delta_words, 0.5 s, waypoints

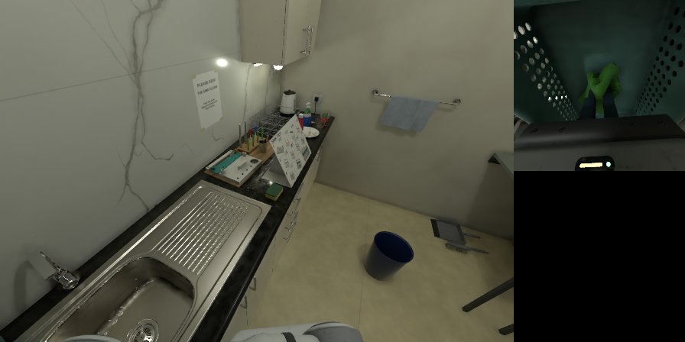R -689 719 58, -34 93 17, -46 0 -89, 11. Base. Camera 1634, 0 60 80, 100 0 0

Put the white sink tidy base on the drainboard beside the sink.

R right 0 tipaway 0 open 39 B500500500
